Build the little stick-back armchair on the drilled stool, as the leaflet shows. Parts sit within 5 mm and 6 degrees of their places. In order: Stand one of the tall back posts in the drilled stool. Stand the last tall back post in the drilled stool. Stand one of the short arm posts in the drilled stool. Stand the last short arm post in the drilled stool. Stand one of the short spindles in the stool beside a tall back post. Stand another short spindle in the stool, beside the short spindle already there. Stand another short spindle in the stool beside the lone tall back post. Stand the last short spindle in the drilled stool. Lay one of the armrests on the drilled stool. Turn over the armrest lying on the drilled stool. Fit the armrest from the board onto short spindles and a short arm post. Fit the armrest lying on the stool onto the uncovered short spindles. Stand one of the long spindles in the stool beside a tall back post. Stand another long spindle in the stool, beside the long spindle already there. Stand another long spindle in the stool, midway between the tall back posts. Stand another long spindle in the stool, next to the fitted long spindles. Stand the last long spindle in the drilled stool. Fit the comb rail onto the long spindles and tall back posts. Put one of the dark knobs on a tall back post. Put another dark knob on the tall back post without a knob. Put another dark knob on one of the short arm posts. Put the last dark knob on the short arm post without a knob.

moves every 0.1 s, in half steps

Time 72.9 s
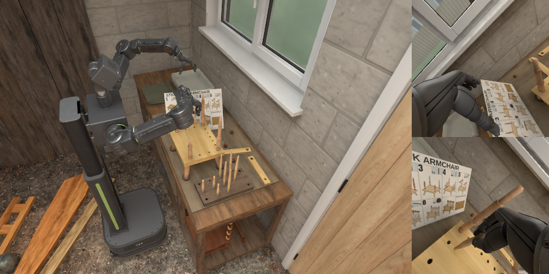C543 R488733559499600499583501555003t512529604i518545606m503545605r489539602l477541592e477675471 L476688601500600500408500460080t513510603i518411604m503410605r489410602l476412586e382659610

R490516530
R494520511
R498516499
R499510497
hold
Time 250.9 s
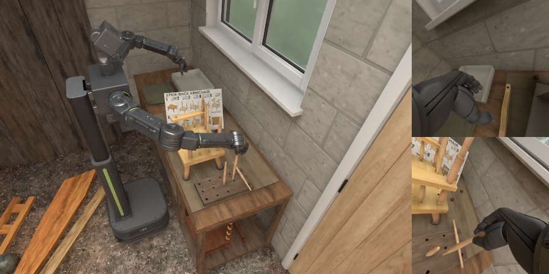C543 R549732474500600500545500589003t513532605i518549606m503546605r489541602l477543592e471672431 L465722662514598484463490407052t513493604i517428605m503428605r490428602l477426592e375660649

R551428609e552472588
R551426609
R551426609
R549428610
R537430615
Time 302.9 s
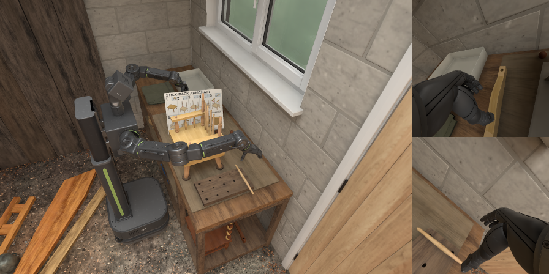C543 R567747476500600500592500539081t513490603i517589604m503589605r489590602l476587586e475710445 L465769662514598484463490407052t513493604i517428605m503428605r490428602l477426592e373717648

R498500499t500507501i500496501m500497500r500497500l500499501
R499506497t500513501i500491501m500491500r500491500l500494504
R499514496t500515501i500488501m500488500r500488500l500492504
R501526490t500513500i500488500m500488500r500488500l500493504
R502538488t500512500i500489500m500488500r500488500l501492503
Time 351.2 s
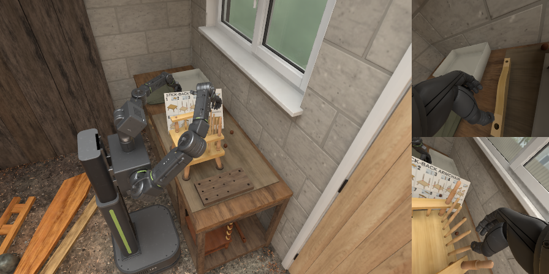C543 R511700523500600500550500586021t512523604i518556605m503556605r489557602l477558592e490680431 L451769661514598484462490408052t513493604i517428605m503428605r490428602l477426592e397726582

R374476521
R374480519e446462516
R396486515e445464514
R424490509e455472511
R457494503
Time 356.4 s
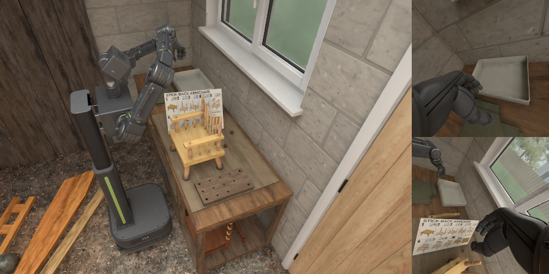C543 R462657581500600500550500586021t512523604i518556605m503556605r489557602l477558592e456632486 L429730715514598483462490408052t513493604i517428605m503428605r490428602l477426592e374687635

B500516500
hold
hold
L501496490t500499500m500501500 B500500500
L505508485500496500500t500495500i501505500m500505500r500505500l500504500
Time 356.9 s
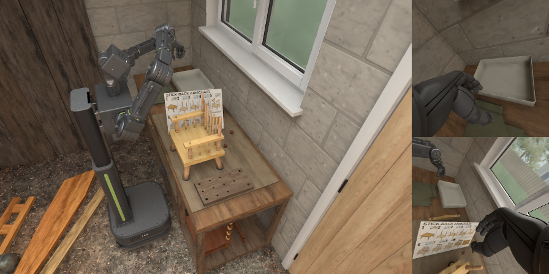C543 R461657583500600500550500586021t512523604i518556605m503556605r489557602l477558592e454632490 L428729717514598484462490408051t513493604i517428605m503429605r490428602l477426592e372687639

L511524478498490499500
L527546460496480499500t500498500i500501500m500501500l500504500
L544560441494474500500t500493500i500503500m500502500
L554574423492468499500t500499500i500501500m500501500
L560582416492466499500t500494500i500505500m500503500
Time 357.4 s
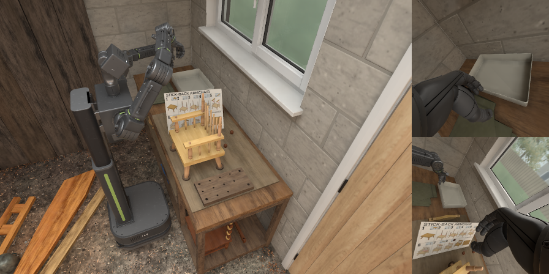C543 R461657585500600500550500586021t512523604i518556605m503556605r489557602l477558592e454632490 L434740709516597483475487404040t513486604i518433605m503433605r490433602l477431592e369689639

L560586416492464499500t500502500i499500500m500501500
L560588418492462499500i500499500m500499500
L559586420492462499500m500499500e549504499
L560586418492462499500
L560586418492462499500
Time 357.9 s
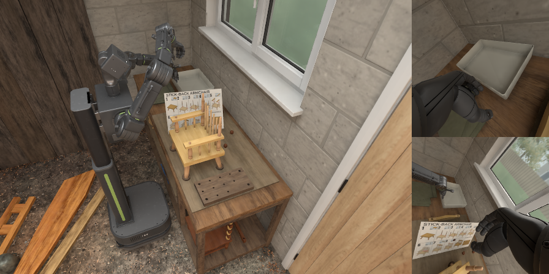C543 R461657585500600500550500586021t512523604i518556605m503556605r489557602l477558592e454633490 L447759693521596482502481402041t513488604i518433605m503433605r490433602l477431592e375690640

Re501500504 L560586418492462499500e571528493
L560586418490462499500
L558586418490464499500
L557582421492466499500
L552576429494468500500
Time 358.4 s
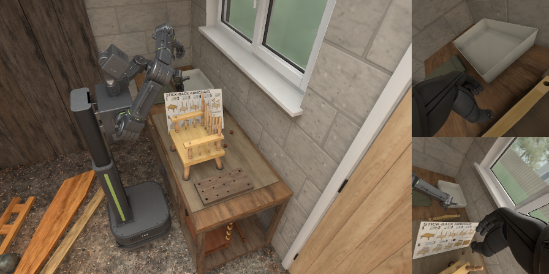C543 R461657584500600500550500586021t512523604i518556605m503556605r489557602l477558592e454632490 L460777676526595482528475407042t513488604i518433605m503433605r490433602l477431592e391697637

L538564447496476499500
L523552467496486499500
L507532483498494499500
hold
L499502496
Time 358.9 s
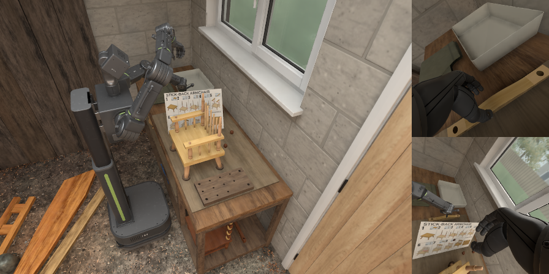C543 R461657584500600500550500586021t512523604i518556605m503556605r489557602l477558592e454632490 L466788669528594483538473412042t513488604i518433605m503433605r490433602l477431592e399703634

hold
hold
L499498497
hold
L500504494
L505512485
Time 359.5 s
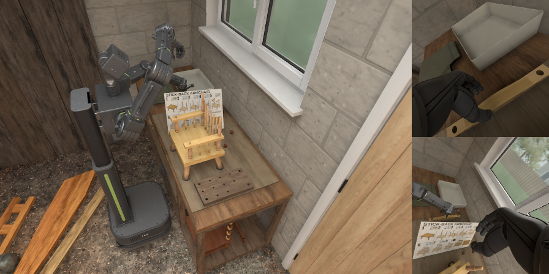C543 R461657584500600500550500586021t512523604i518556605m503556605r489557602l477558592e454632490 L466789668528594483538473412042t513488604i518433605m503433605r490433602l477431592e399703634

L506526481
L505538485
L500544494
L499544497501498498500
L499536497
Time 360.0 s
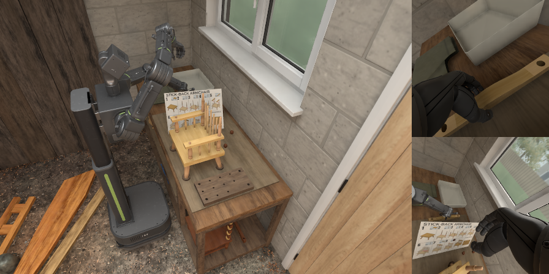C543 R461657584500600500550500586021t512523604i518556605m503556605r489557602l477558592e454632490 L467797667528594483538472412042t513488604i518433605m503433605r490433602l477431592e403708632

hold
hold
hold
Lt500495500i500505500m500505500r500505500l500504500
hold
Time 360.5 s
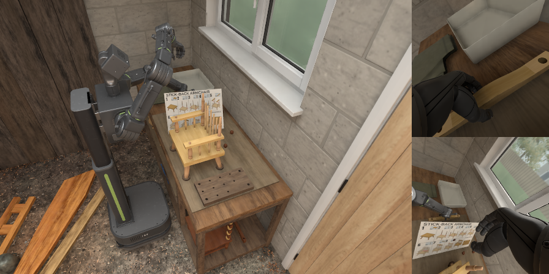C543 R461657584500600500550500586021t512523604i518556605m503556605r489557602l477558592e454632490 L467799666529594483539472412037t513486605i518436605m503436605r490435602l477433592e403710631

Lt500495500i500505500m500505500r500505500
Lt500496500i500505500m500505500r500505500l499503500
Lt500496500i500505500m500505500r500505500l499504500
Lt500496500i500505500m500505500r500505500
Lt500496500i500506500m500501500r500505500l500504500
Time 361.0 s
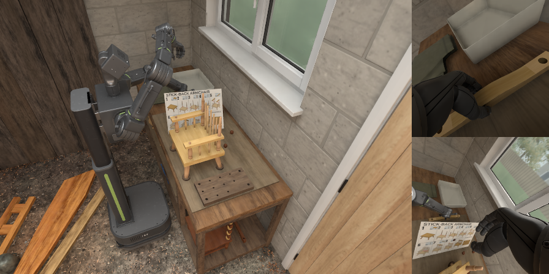C543 R461657584500600500550500586021t512523604i518556605m503556605r489557602l477558592e454632490 L467799667529594483539472412025t513481605i518443606m503442606r490442602l476438592e403710631

Lt500501500i500506500r500505500l500505500
Lt500495499i500502499m500502499r500501500l500508500
Lt501485497i500505498m500504499r500502499
Lt502477493i499508497m500506498r500503499
Lt502478493i499510497m500506498
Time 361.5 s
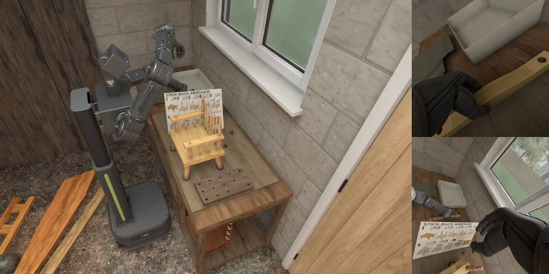C543 R461657584500600500550500586021t512523604i518556605m503556605r489557602l477558592e454632490 L467799667529594483538473412022t513479604i517444605m503443605r490444602l476446592e403710631

R500494485503500499500 L498486499i499511497m500507498l501503499e502490501
R502484467506500496500 L499466497i500512497e494478506
R507470439513500494500 L499434497t501480494e485458514
R509454406518500491500 L497400495i500513496l500501500e472444521
R512444382523500488500 L497374495e468432521
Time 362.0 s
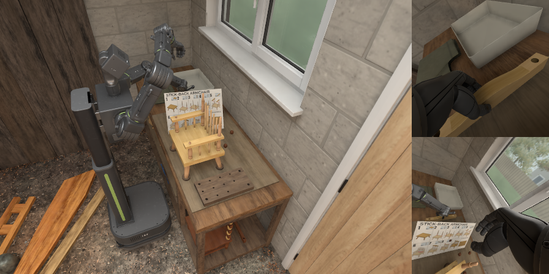C543 R463652575504600508550491586021t512523604i518556605m503556605r489557602l477558592e455630480 L467788667529594483539473412021t515478604i517444606m503444605r490445602l477448591e401703634

R514438370523500486500 L497362495e462436519
R515438368524500485500 L499360497t498480494r500503499e464442516
R517440369524500485500 L499362497e467444511
R516440371524500485500 L501360496500502500500
R519440369523500486500 L504362489500504500500
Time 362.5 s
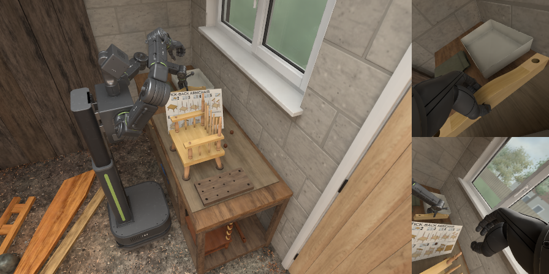C543 R466640551514596524548472583021t512523604i518556605m503556605r489557602l477558592e456631450 L467762667529594483538473412021t514478604i517444606m503444605r489445602l477448592e393690637

R517440369523500486500 L509366471500510500500e484444499
R516440371523500486500e508558397 L516376450500518500500e492438493
R516448385521500488500 L525390428500526500500e502430488
R512460409516500490500 L533406410500534500500e509440486
R508474442511500493500 L537418398500540500500t498480493l499500500e518442483
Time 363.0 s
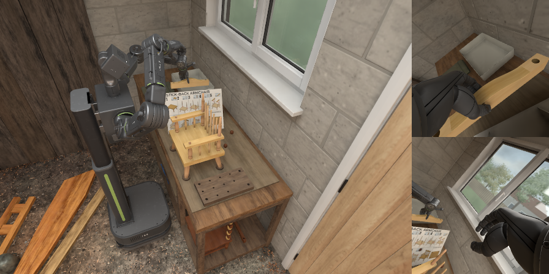C543 R470628525523589540545454576021t512523604i518556605m503556605r489557602l477558592e457642428 L472736654525594479524473407021t514478605i517444606m503444605r489445602l477448592e390677636

R502486469 L539428393500542500500e521446479
L540430389500542500500e524446476
L540432389500542500500e530442472
L540430387500542500500e533446469
R499500497 L540432387498542499500e534448467
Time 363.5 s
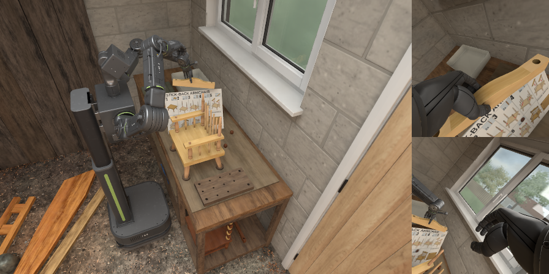C543 R471627523524588541544452576021t512523604i518556605m503556605r489557602l477558592e456644426 L480721630518595473494474404021t513478604i517444605m503444605r489445602l476447592e395665631

L540432387498544499500e538446460
L540430389498544499500t497480493l501501500e539448458
L540430389500542500500e541454456
L540430387500542500500e541454450
L540432387500542500500e543454444
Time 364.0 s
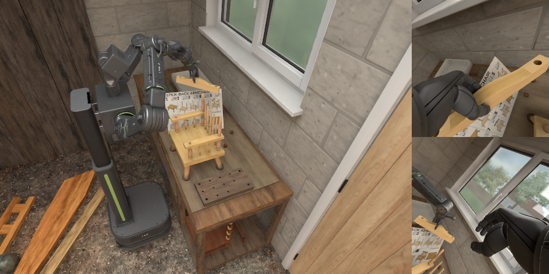C543 R471627523524588541544452576021t512523604i518556605m503556605r489557602l477558592e456644426 L489707607508595469465473410021t512478604i517444605m503444605r489445602l476447592e403655622

L540432387498542499500e543458444
L540432387498542499500e542460440
L540434387498542499500e543462436
L541438385500542500500e546472435
L540444382500544500500e550480434
